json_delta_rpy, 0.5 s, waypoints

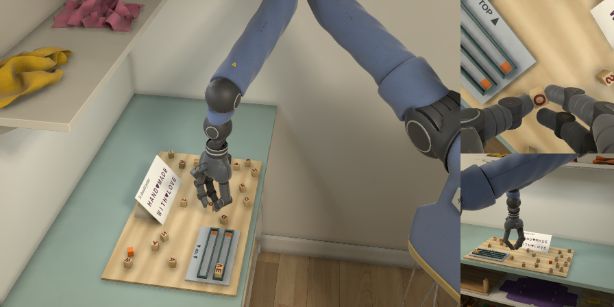R 513 -582 880, 4 -4 -100, 23 -97 5, 6, tips 0 -15 176, 15 18 178, -15 10 176. Base. Camera 1017 576 1920, -36 -74 -57, -90 43 1

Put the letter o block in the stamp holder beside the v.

{"arm": {"position": {"x": 33.3, "y": 127.8, "z": 1.3}, "rotation": {"roll": -1.4, "pitch": -1.1, "yaw": 15.7}, "grip": 0.00, "thumb": {"thumb_x": 0.0, "thumb_y": 5.2, "thumb_z": -2.1}, "index": {"index_x": 0.0, "index_y": -9.0, "index_z": -3.0}, "middle": {"middle_x": 0.0, "middle_y": 0.1, "middle_z": -0.1}}}
